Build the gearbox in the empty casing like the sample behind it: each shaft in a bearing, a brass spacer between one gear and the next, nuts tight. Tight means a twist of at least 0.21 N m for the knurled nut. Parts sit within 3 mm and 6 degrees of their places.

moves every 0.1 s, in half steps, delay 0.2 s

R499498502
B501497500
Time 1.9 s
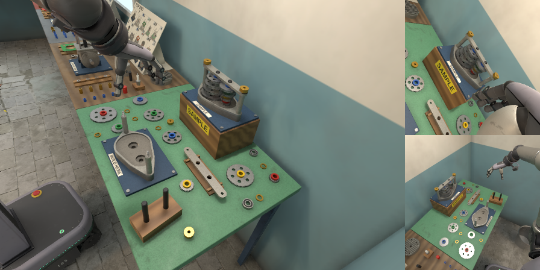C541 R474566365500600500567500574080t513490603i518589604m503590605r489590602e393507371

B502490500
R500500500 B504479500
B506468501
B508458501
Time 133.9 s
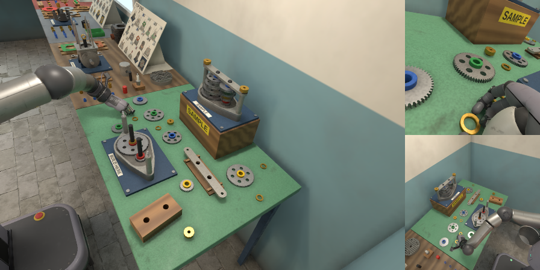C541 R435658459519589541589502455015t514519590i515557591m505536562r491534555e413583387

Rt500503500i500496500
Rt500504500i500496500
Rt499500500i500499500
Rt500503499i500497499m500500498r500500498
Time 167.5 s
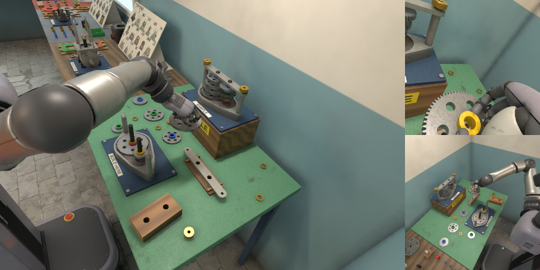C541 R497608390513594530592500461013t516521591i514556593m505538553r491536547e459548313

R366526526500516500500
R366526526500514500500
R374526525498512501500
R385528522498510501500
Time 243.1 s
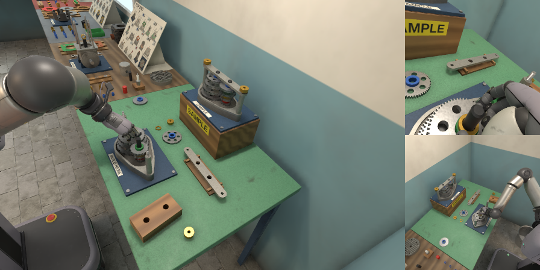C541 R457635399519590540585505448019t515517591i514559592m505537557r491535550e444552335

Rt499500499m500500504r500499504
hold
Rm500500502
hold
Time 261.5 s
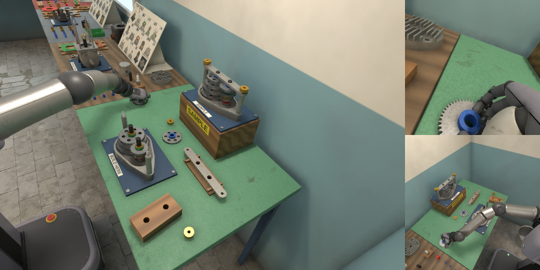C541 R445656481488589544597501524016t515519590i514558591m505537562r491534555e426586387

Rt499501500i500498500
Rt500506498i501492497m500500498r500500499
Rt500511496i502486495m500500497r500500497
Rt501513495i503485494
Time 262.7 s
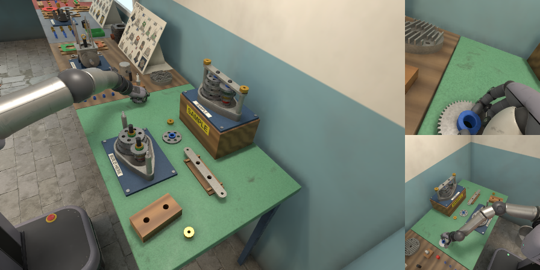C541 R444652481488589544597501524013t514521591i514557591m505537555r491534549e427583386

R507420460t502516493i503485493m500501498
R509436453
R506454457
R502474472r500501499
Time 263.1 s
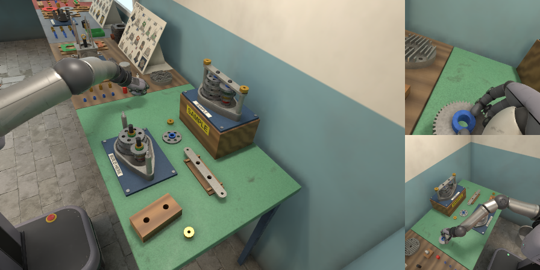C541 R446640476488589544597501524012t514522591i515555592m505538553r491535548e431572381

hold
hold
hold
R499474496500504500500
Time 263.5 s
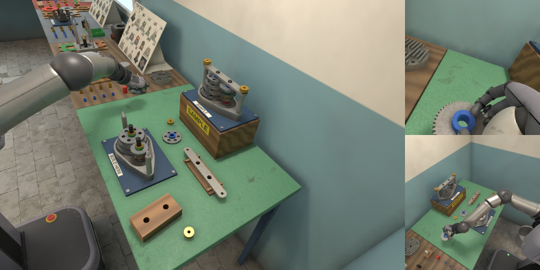C541 R446637472488589544597501524012t514522591i515555592m505538553r491536547e433569377

R499450490500508500500
R502422472500514500500
R508410450500518500500
R514418421500522500500
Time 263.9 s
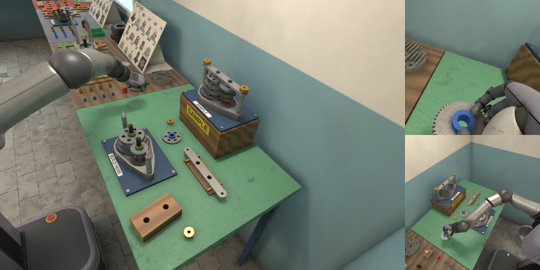C541 R447631471489589544598501520012t514522591i515555592m505538553r491536547e432565376

R519438396502526499500
R521460381502528499500
R523476374500530500500e523456410
R524484370500532500500
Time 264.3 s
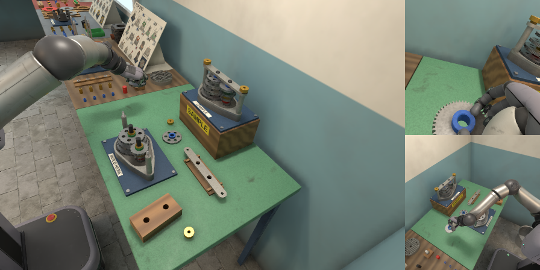C541 R450619456496588546600501506012t514522591i515555592m505538553r491536547e435554364

R524486370500534500500
R524486370500534500500
R524488370500534500500
R524488370500534500500
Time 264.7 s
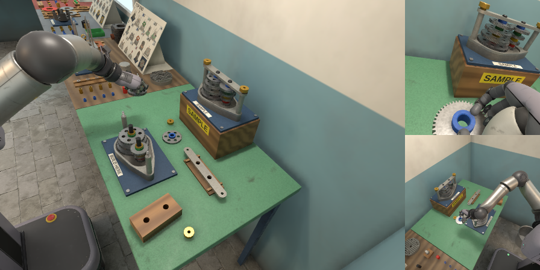C541 R455617434505588547599501487012t514522591i515555592m505538553r491536547e438548349

R524488370500534500500
R522488370500532500500
R522488370500532500500
R524490370500530500500
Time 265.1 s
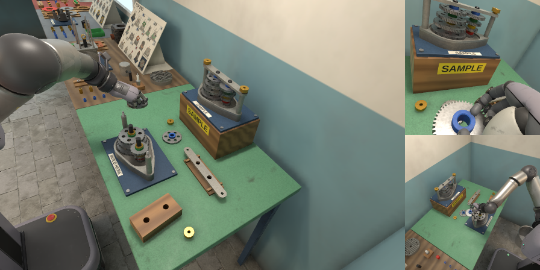C541 R459615413514588546595502469012t514522591i515555592m505538553r491536547e438544333

R523494374500528500500
R520506387500524500500
R517518405500520500500e499532419
R511530434498514501500e505530448
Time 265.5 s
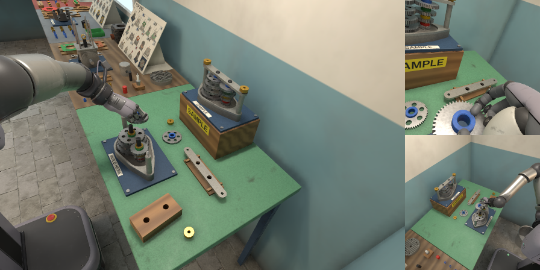C541 R464614391521587544589502454012t514522591i515556592m505538553r491536547e437545315

R505534461498510501500
R501526483
hold
hold
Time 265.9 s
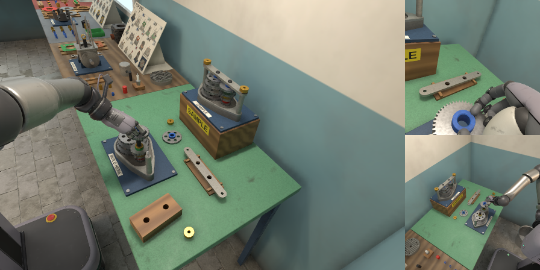C541 R465619383524588542585502448012t514522591i515556592m505538553r491536547e438550309

Rt503516492
hold
hold
hold
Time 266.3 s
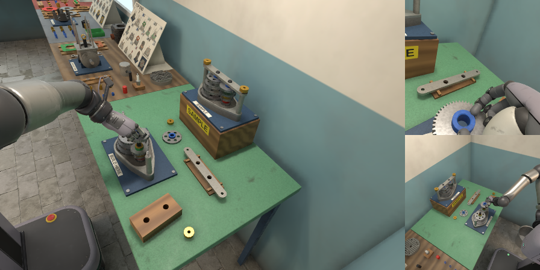C541 R465620382524588542585502448012t515522591i515556592m505538553r491536547e438550309

hold
R497498503
hold
hold
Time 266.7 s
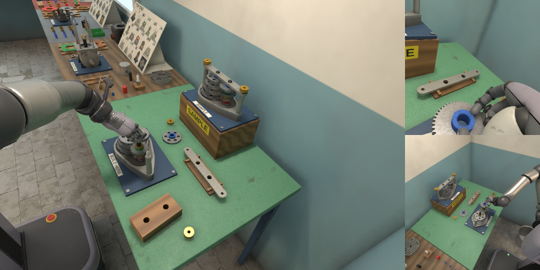C541 R465620382524588542585502448012t516522591i515556592m505538553r491536547e438550309

hold
hold
R498506501501500498500
R496514501503500495500
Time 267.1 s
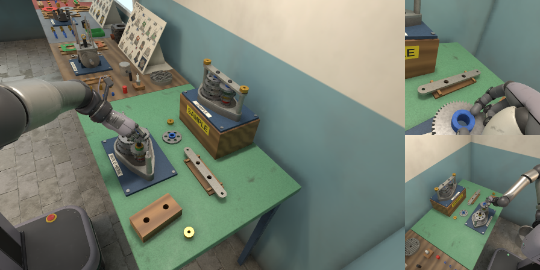C541 R465620383524588542585502448012t516522591i515556592m505538553r491536547e438550309

R496520499
R496522501
R498528501
R500534500
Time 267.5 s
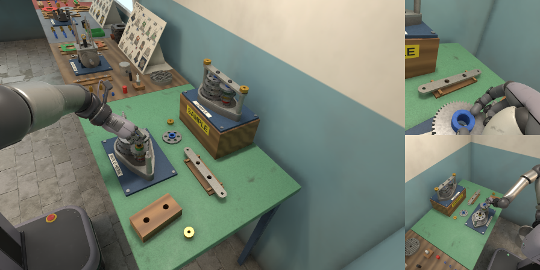C541 R465623383525587543585501448012t516522591i515556592m505538553r491536547e439551311

R499536498
R499532498
R498522501
R498510501
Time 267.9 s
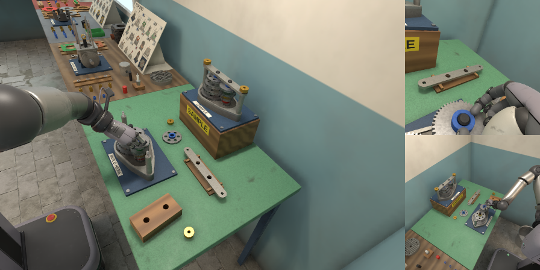C541 R465629382525587543585501448012t516522591i515556592m505538553r491536547e441553313

hold
hold
Rt501512495i502488494
Rt500504498i500496498
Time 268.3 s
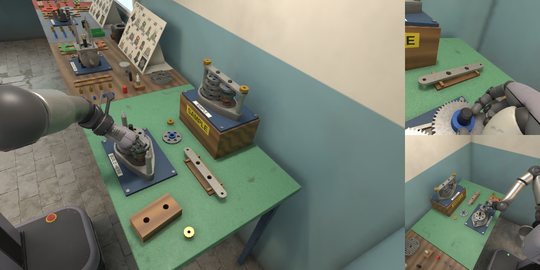C541 R465630382526587543585501448012t516522591i515556592m505538553r491536547e442553314

Rt500499500i500501500
Rt500498500i500502500
Rt500496501i500504500
Rt500495500i500505500
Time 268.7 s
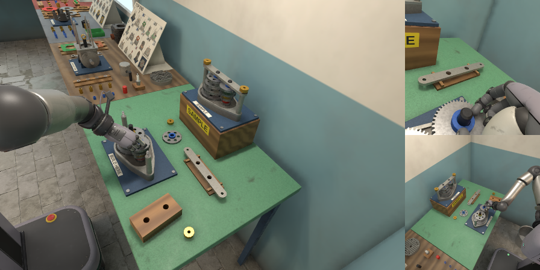C541 R465630382526587543585501448013t516521591i515556592m505538553r491536547e442553314

Rt499494500i499507500m500499504r500499504
Rt498496499m500498506
Rm500499507r500500505
Ri499501499m500500505r500499505
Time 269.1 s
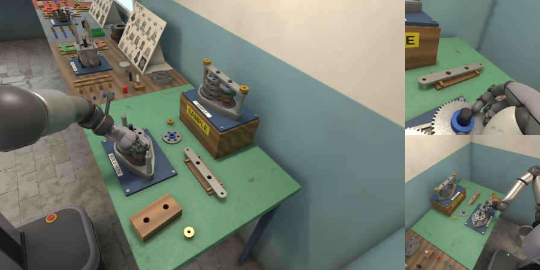C541 R465630382525587543585501448022t515515591i514563592m505537556r491535549e442553314

Rm500500504
Rm500500503r500499503
hold
hold
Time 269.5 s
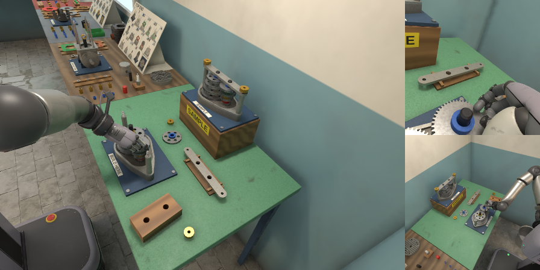C541 R465630382525587543585501448023t514514591i513564591m505536561r491534554e442553314

R499480502r500500501
R501456502
R502426508500502500500
R507412517500506500500
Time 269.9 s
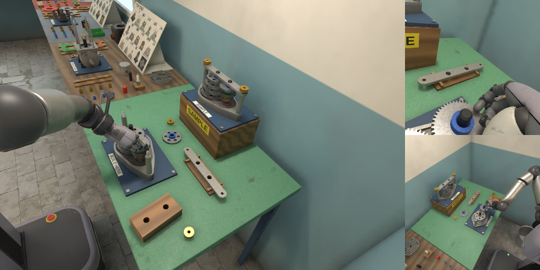C541 R465628382525587543585501448023t514514591i513564591m505536562r491534555e441552313

R522436546500514500500
R536478573498520501500
R547522594499524502500
R549546602499526502500
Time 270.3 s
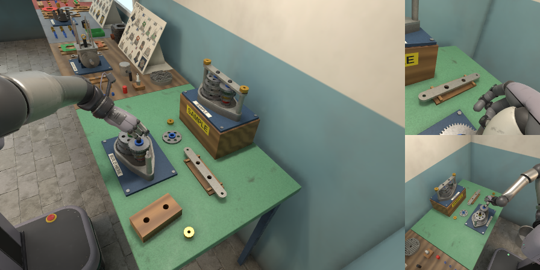C541 R469617388528587541582501442023t514514591i513564591m505536562r491534556e438547317

R549558600499528502500
R548564598499530502500
R545570595499530502500
R543578587498528501500
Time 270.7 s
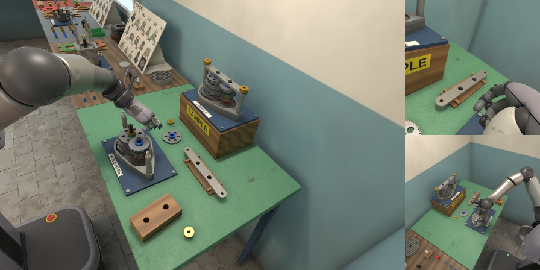C541 R478626404532588534571501430023t514514591i513564591m505536562r491534556e442551341

R534584573500524500500
R527588555500520500500
R517576535500516500500
R509560516500510500500
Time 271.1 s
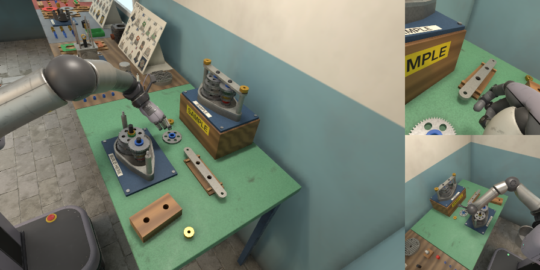C541 R484640418536589528559502420023t514514591i513564591m505536562r491534556e443564360

R502536508
hold
hold
hold
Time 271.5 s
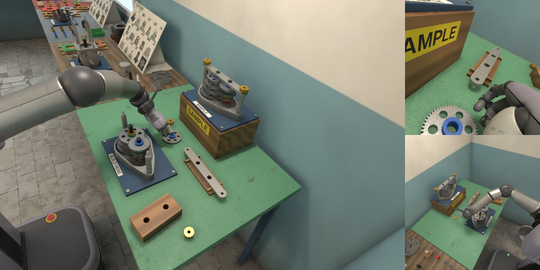C541 R486648420537589527556502417023t514514591i513564591m505536562r491534556e443571365

hold
hold
hold
R499496496500502500500
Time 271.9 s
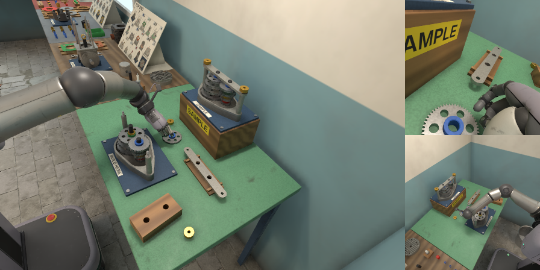C541 R486648420537589527556502417023t514514591i513564591m505536562r491534556e443571365

hold
hold
hold
hold
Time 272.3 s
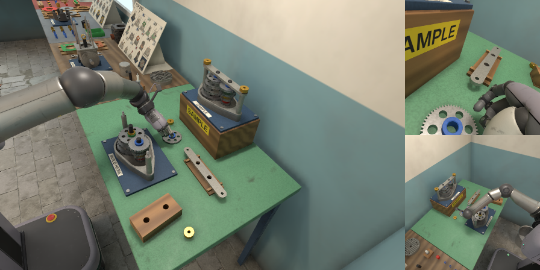C541 R486648419537589527555502417023t514514591i513564591m505536562r491534556e443571365

R507512508
R515524514
R517538516
R516540512
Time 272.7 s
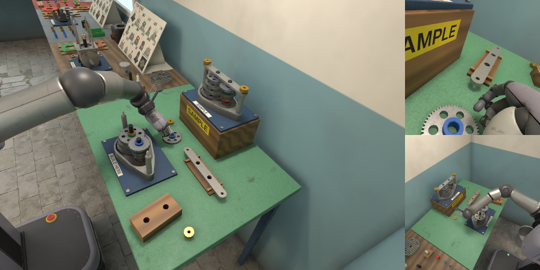C541 R487649420537589527555502417023t514514591i513564591m505536562r491534556e443573366

R508536506
R503528503500498500500
hold
hold
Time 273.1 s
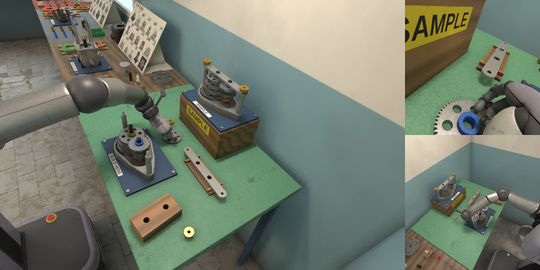C541 R489656422537589526555502417023t514514591i513564591m505536562r491534556e442578369

hold
R498504501t500504500i500497501
Rt500505500i500496501
hold
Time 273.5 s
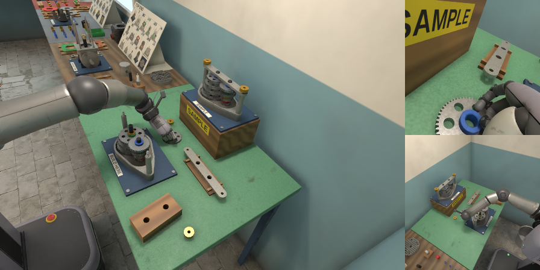C541 R489656422537589527556502417023t514515590i514564591m505536562r491534556e442579369

Ri500496501
Ri501496501
Rt500502500i500498501
Rt500503500i500501500
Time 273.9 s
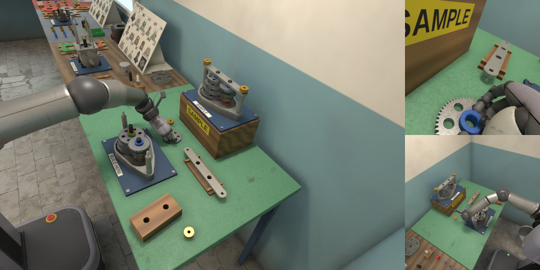C541 R489656422537589527556501417016t514519590i514559591m505536562r491534556e442579369

Rt500503500
Rt500503500
R498504501t500503500
Rt500503500
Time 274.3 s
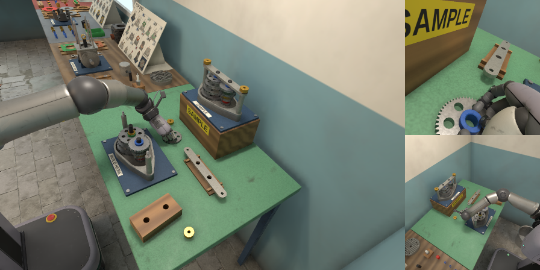C541 R489656422537589527556502417014t514522590i514560591m505536562r491534556e442579369

Rt500501499i500498500
Rt500507498i501492498m500500498r500500498
R498496501t501512495i502487495m500500497
R498488501t501513495i502486495r500500497
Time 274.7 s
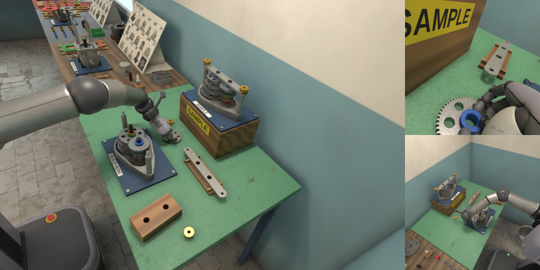C541 R489656422537589527556502417013t515523590i514560590m505536562r491534555e442579369

R498478501t501514495m500500497
R498464499t501510496i502490497m500500497r500500498
R495446497t501511495i502489496r500500498
R492428494t501513494i502488495m500500497r500500498
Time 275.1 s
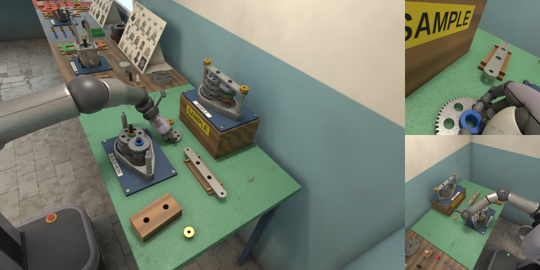C541 R489654422537589527556502417012t514523591i514559591m505536558r491534552e442577368

R479418485t501514494i502486494r500500498
R464420477t502514494m500500497r500500498
R458436473t503515493i503485493r500501498
R461456476r500501498
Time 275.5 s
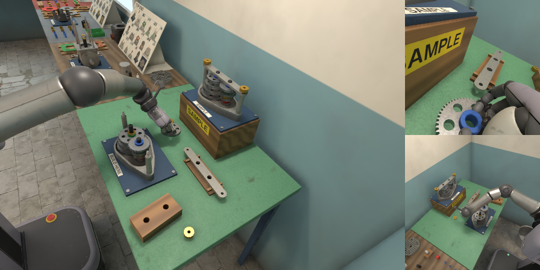C541 R486641420537589527556502417012t514523591i514559591m505536555r491534550e442568364

R476476484t502515493m500501499r500501498
R488488493
hold
hold
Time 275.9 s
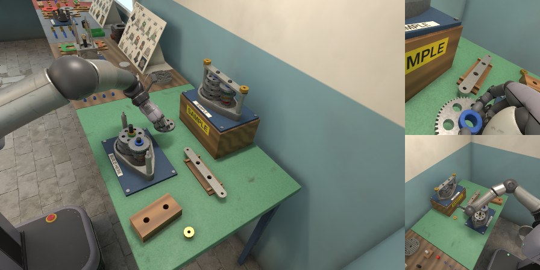C541 R482637417537589527556502417012t514523591i515559591m505537553r491535548e442563360

R496476499500496500500
R493452496500492500500
R481424487500484500500
R466410477500476500500
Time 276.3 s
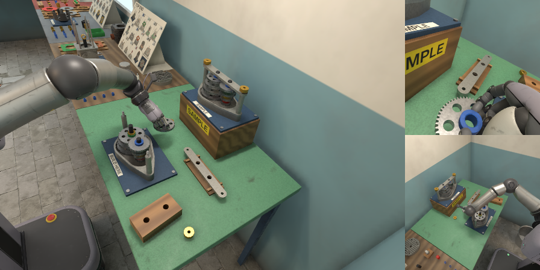C541 R482633417536589528558502419012t514523591i515559591m505537553r491535547e442561359

R445410462500468500500e492436417
R427422451498464499500
R413444440498462499500
R406462436498464501500
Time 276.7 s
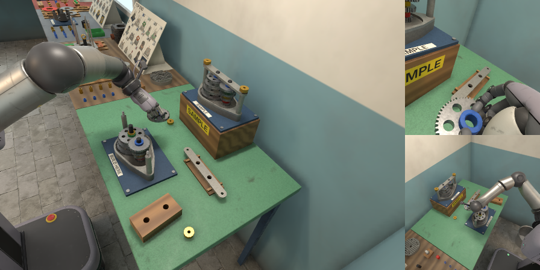C541 R474620412532589533570502428012t514523591i515559591m505537553r491535547e441550346

R413486440500468500500
R426504449500476500500
R448522466498482501500
R469528480499488502500
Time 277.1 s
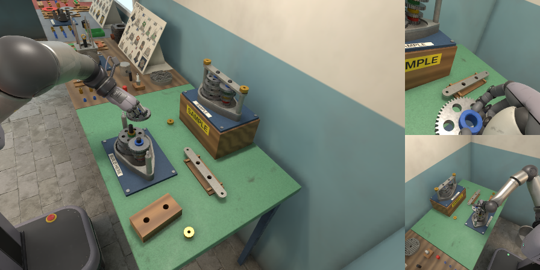C541 R460616402525589538582501443012t513523591i515559591m505537553r491535547e438545332

R485522492
R493512498t504515493m500501499r500501499
hold
hold
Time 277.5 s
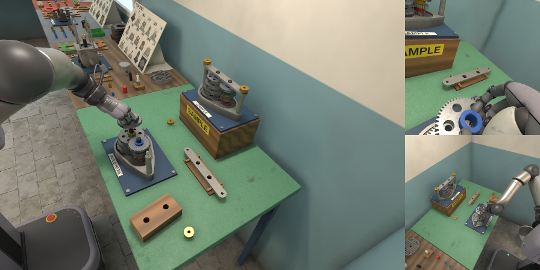C541 R456620399522589539585502448012t514523591i515559591m505538553r491536547e439545331

hold
hold
hold
hold
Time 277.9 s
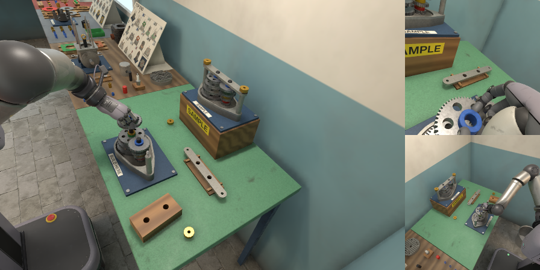C541 R456620399522589539585502448013t515523591i515558591m505538552r491536546e439545331

R499498502
hold
hold
hold
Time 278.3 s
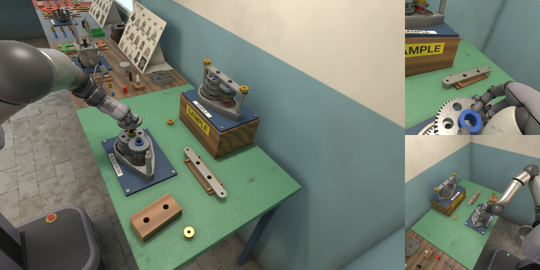C541 R456620399522589539585502448013t515523591i515558591m505538552r491536546e439545331

R496506499
R496514499
R496522499
R498524499
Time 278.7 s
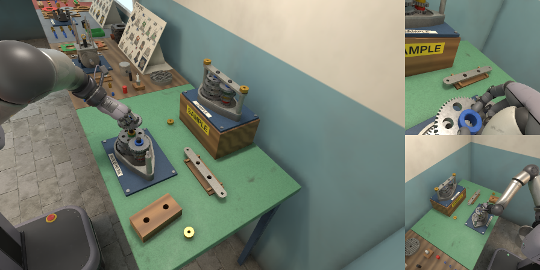C541 R456621399522589539585502448013t515523591i515558591m505538552r491536546e439546331

R498528501
R498534501
R498536501
R498534501
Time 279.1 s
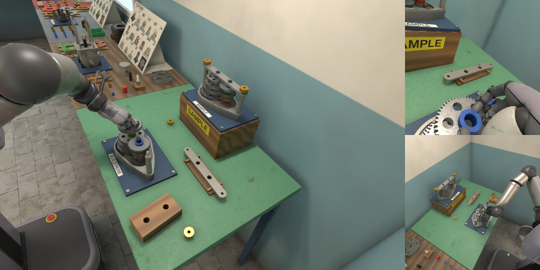C541 R456627399522589539585502448013t515523591i515558591m505538552r491536546e441547334

hold
R496508501
hold
hold
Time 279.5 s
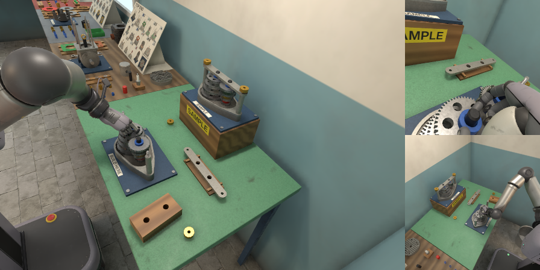C541 R456631399522589539585502448013t515523591i515558591m505538552r491536546e442549336

R498500501t501512495i501489495
Rt500504499i500496499
Rt500499500i500501500
Rt500498500i501502500
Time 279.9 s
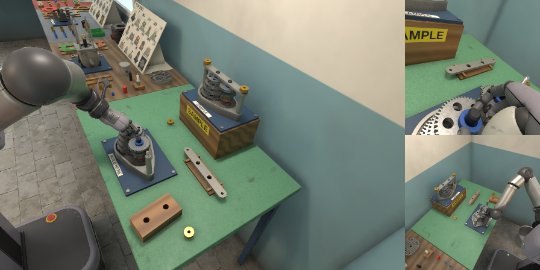C541 R456631399522589539585502448013t515523591i514558591m505538552r491536546e442550336

Rt500496500i500504500
Rt500496500i500504500
Rt499494500i499505500m500499504r500499504
Ri498504500m500499505r500497505
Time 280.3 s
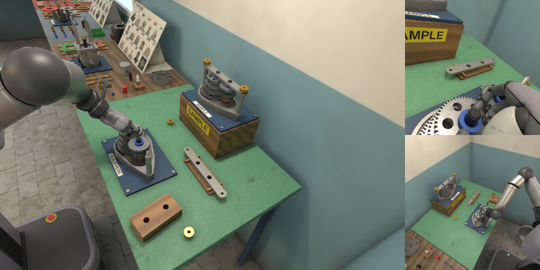C541 R456631399522589539585502448018t515519591i515562591m505538552r491536546e442550336

Rt498497500i498504500m500498507r500498506
Rm500499506r500499505
Ri499502500r500500504
Rm500500503
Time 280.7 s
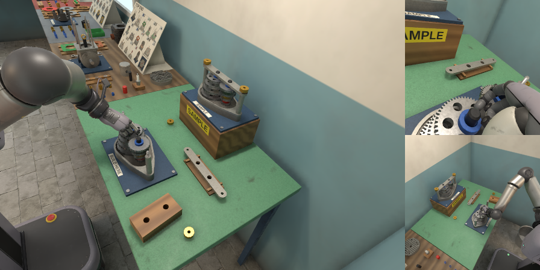C541 R456631399522589539585501448023t514515591i513566591m505536559r491534553e442549336

hold
Ri500499501
Rt500502499i500498500
R498500501t500503499i500497500m500500498r500500498
